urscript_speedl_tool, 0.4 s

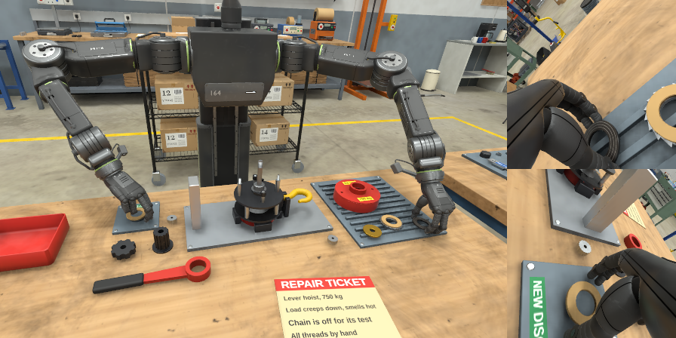R -283 483 614, 0 100 0, 90 0 -44, 64, tips 13 1 105, 20 78 106, 6 77 105, -8 34 56, -17 33 50. L 471 483 599, 0 100 1, -24 -1 97, 45, tips 12 3 105, 20 -54 105, 5 -56 106, -9 -36 47, -18 -35 43. Base. Camera 508, 2 49 87, 100 -4 0

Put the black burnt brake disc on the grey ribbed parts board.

speedl(in_tool([0.000, 0.000, 0.000, 0.00, 0.00, 0.00]), a=5) # right
rq_move(51) # right
set_thumb([0.000, 0.000, 0.000]) # right
set_index([0.000, 0.000, 0.000]) # right
set_middle([0.000, 0.000, 0.000]) # right
set_ring([0.000, 0.000, 0.000]) # right
set_little([0.000, 0.000, 0.000]) # right
speedl(in_tool([0.001, 0.000, 0.000, 0.00, 0.00, 0.00]), a=5) # left
rq_move(160) # left
set_thumb([0.004, -0.002, 0.000]) # left
set_index([0.000, -0.003, 0.002]) # left
set_middle([-0.001, 0.002, -0.002]) # left
set_ring([0.000, 0.000, 0.000]) # left
set_little([0.000, 0.000, 0.000]) # left
set_base([0.000, 0.000, 0.000])
